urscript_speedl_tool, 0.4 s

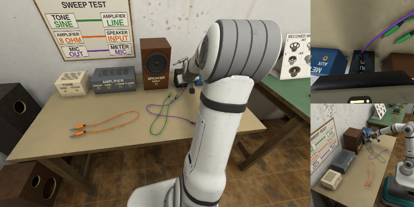R 183 456 665, 6 80 60, -98 17 -13, 11. Base. Camera 1331, 0 68 73, 100 0 0

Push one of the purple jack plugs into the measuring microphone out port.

speedl(in_tool([-0.024, 0.000, 0.015, 0.00, 0.00, 0.00]), a=5)
rq_move(255)
set_base([0.000, 0.000, 0.000])
